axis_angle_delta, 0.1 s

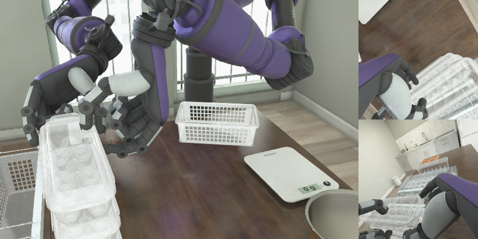R 969 242 189, 47 72 -50, 84 -55 0, 83, tips 26 7 217, 26 157 220, 11 76 130, -17 71 115, -38 69 104. L 975 349 208, 69 -49 -53, 43 -31 85, 32, tips 27 -42 202, 28 -123 204, 11 -76 130, -17 -70 116, -37 -68 105. Camera 1415 884 590, -73 -52 -45, -58 82 -1

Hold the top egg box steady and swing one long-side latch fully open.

right position: 0.4 0.5 -0.4; rotation: -0.08 -0.32 -0.94 0.3; gripper: 8.3; thumb: 0.0 0.0 0.0; index: 0.0 0.0 0.0; middle: 0.0 0.0 0.0; ring: 0.0 0.0 0.0; little: 0.0 0.0 0.0
left position: 0.0 0.0 0.0; rotation: -0.04 0.93 -0.36 0.1; gripper: 3.2; thumb: 0.1 0.1 0.1; index: 0.0 0.0 0.0; middle: -0.1 0.0 0.0; ring: 0.0 0.0 0.0; little: 0.0 0.0 0.0
